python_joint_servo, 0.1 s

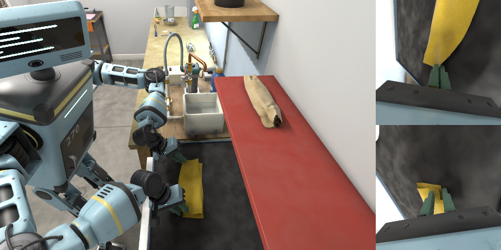R joints 103 53 -99 111 -120 63 -33, 541 -242 20, 49 7 -87, -86 -14 -49, 20. L joints 100 6 -99 97 42 -90 14, 519 -26 25, 66 10 -75, -74 -11 -67, 2. Torso joints 485. Base. Camera 590 -599 746, -6 74 -67, 100 9 0
right.servo_j([1.803, 0.922, -1.724, 1.930, -2.089, 1.098, -0.575])
right.gripper.move(0.020)
left.servo_j([1.743, 0.106, -1.725, 1.695, 0.741, -1.576, 0.240])
left.gripper.move(0.002)
torso.move(0.485)
base.move(0.000, 0.000, 0.000)

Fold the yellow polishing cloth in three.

right.servo_j([1.800, 0.909, -1.723, 1.910, -2.088, 1.094, -0.580])
left.servo_j([1.743, 0.106, -1.725, 1.693, 0.742, -1.574, 0.239])
left.gripper.move(0.000)
